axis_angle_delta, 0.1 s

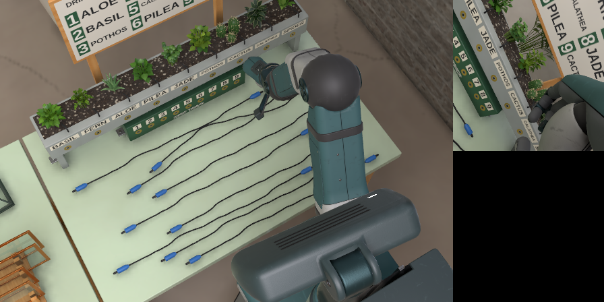R 553 -132 287, 8 -35 -93, 98 18 2, 13, tips 17 27 107, 17 67 108, 6 44 74. Base. Camera -135 363 1684, 36 -20 -91, -50 -87 -1

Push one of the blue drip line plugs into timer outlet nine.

position: 0.0 -3.5 -1.7; rotation: -0.73 -0.03 -0.68 2.5; gripper: 1.3; thumb: 0.0 0.0 0.0; index: 0.0 0.0 0.0; middle: 0.0 0.0 -0.1
base: 0.0 0.0 0.0
